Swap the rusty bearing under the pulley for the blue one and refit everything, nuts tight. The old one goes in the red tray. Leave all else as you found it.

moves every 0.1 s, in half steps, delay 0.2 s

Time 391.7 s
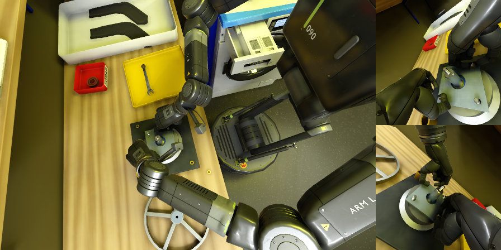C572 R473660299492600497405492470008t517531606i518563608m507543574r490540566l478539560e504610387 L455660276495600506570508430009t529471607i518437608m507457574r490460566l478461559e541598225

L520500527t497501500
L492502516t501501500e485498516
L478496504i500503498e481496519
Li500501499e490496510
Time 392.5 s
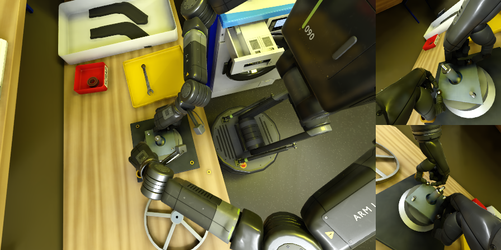C572 R472661299492600498405492470008t517531606i518563608m507543574r490540566l478539560e503610387 L456661274495600506571508430008t517469606i518437607m507457574r490460566l478461559e543597222

R492470503500498500500 L507470500500496500500
R478464507500496500500 L516464498500490500500t500501500
R463470510500494500500e484472512 L526472498500484500500
R452480513500494500500 L529482496498482501500
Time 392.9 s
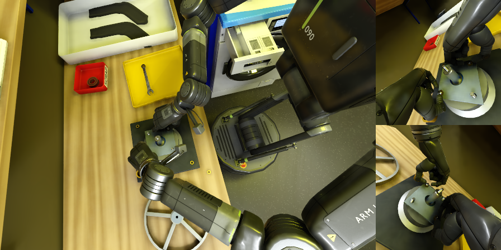C572 R471658298492600498405492470009t517530606i518564608m507543574r490540566l478539560e503609387 L457658274494600506571508430009t518470606i518436607m507457574r490460566l478461559e544596220

R445488513500492500500 L532492496500480500500
R434494514500490500500 L541496495500476500500
R423496517498488501500 L548498494500472500500
R419498518498486501500 L554498492500466500500
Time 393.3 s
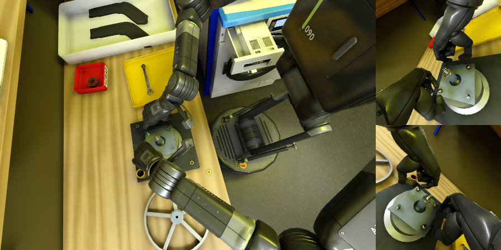C572 R462654300493600498407492465009t517530606i518564608m507543574r490540566l478539560e500604389 L462654273494600505579508440009t517470606i518436607m507457574r490460566l478461559e548593215

R421500518498488501500e488476501 L557498493500462500500e542510476
R429510515500490500500 L560498493500462500500
R440522512500490500500 L558498492500462500500
R460542510 L557498490500462500500
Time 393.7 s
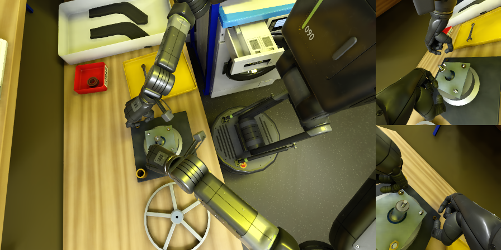C572 R449654303493600497410492458009t517530606i518564608m507543574r490540566l478539560e498600391 L470654271493600504589508455009t517470606i518436607m507457574r490460566l478461559e557594209

R476552508498496501500 L558498492500462500500
R491550504 L555498494500464500500
R498536501 L550500493499468498500
R501520502 L545508494499472498500
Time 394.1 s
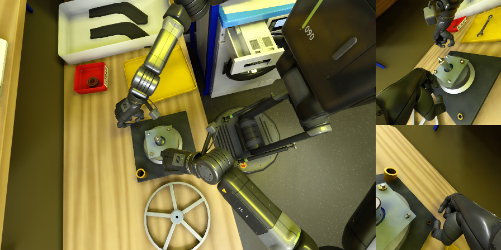C572 R437662305494600496412493453009t517530606i518564608m507543574r490540566l478539560e498600388 L483654269492600501598509483009t517470606i518436607m507457574r490460566l478461559e565598206

R501510502 L538520494500476500500
L528540497500482500500
R501498502 L517554500500488500500e509522508
L508552501
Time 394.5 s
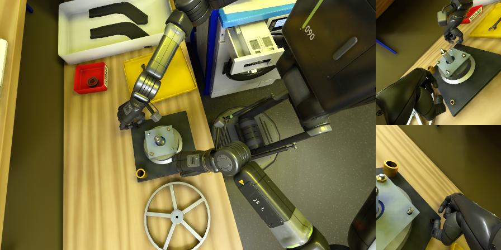C572 R437667305493600496412492453009t517530606i518564608m507543574r490540566l478539560e500603386 L492656267492600500600508504009t517470606i518436607m507457574r490460566l478461559e570602206

L504538502
L501520502
L501508502
L501500502
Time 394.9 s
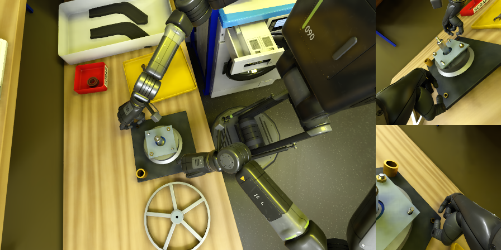C572 R436668305493600496412492453009t517530606i518564608m507543574r490540566l478539560e500603386 L494666267492600499599508509009t517470606i518436607m507457574r490460566l478461559e572606208

hold
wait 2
R502506503500502500500 L501506502500502500500
R501516504500504500500 L501516502500506500500
R502526503500504500500 L501526502500508500500
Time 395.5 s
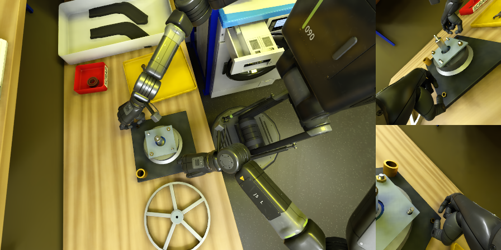C572 R436668305493600496412492453009t517530606i518564608m507543574r490540566l478539560e500603386 L495667267492600499599508509009t517470606i518436607m507457574r490460566l478461559e572607208

R502530503500504500500 L498528501500506500500
R502528503500504500500 L500526503500504500500
R500520503 L501522502
R501510502
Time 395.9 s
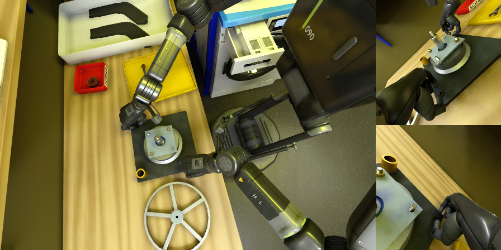C572 R437672306493600496411492455009t517530606i518564608m507543574r490540566l478539560e501605385 L494672267492600500600508505009t517470606i518436607m507457574r490460566l478461559e573608209

L501502502
hold
Rt501499501 Lt500500501
hold
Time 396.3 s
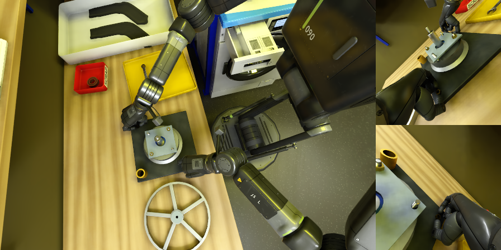C572 R436675306493600497411492456009t517530606i518564608m507543574r490540566l478539560e502607383 L494675267492600500600508504009t517470606i518436607m507457574r490460566l478461559e573609209

Rt501504501i501495500 Lt500496501i500504501
Lt500495500
Rt500504500i500495500 Li500505500
Rt500503500i500495500 Li501506500
Ri500497500
Rt500499499i500498498 Lt500501500i500501499
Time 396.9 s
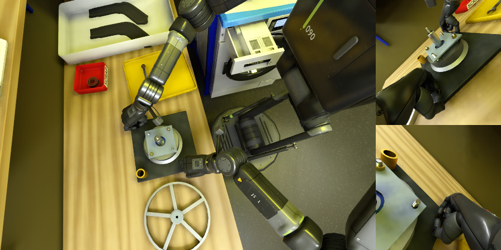C572 R437675306493600497411492456003t517533606i518559608m507543574r490540566l478539560e502607383 L494675267492600500600508504003t517466606i518440608m507457574r490460566l478461559e573609209

Rt501502498i501497497m500500497r500500498l501501498 Lt501498498i501502497m500500498r500500498l501500499
Rt501503498i501496497r500500497 Lt501497498i501503497m500500497r500500497l501500497
Rt501504499i501496499m500500497r500500497l501501497 Lt501496498i501504498m500500497r500500497
Rm500500497r500500497 Lt500497499m500500497r500500497l501500497
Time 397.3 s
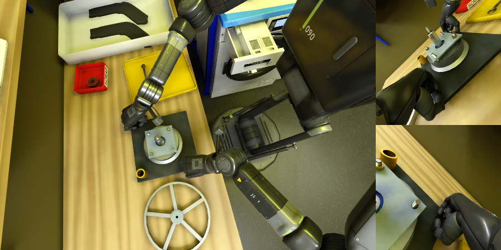C572 R436675306493600497411492456003t518533606i519558607m507543573r490541565l479539558e502607383 L494675267492600500600508504002t518466605i519442607m507457573r490460565l479461558e573609209

Rm500500497r500500497l500500498 Lm500500497r500500497
Ri500495498m500500497r500500497l500500498 Li500505498m500500497r500500497l500500498
Lm500500497r500500497l500500498
R501498502m500500497r500501497l500501498 L501496502
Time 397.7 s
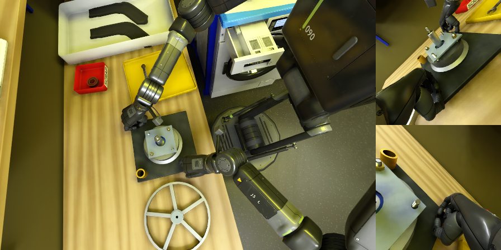C572 R437675306493600497411492456002t518534606i519558608m507544569r490541561l479540556e502607383 L494675267492600500600508504002t518466606i519442608m507457569r490460561l479461555e573609209

R501484502500496500500 L501486502m500500497r500499497l500499498
R501464502500492500500t500503498m500500497r500501498l500501498e489478516 L501470502
R501438502498488501500e482464526 L501446502
R501420502498486501500m500501498r499501498l500501498 L501430502m500499498r499499499l500499499
